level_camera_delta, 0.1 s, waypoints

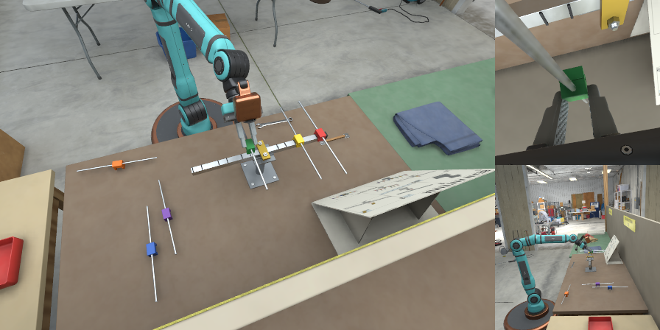R 20 549 414, 25 60 -76, 95 0 31, 24. Camera 788, 2 85 52, 100 -3 0

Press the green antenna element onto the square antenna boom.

R564515538500500500476
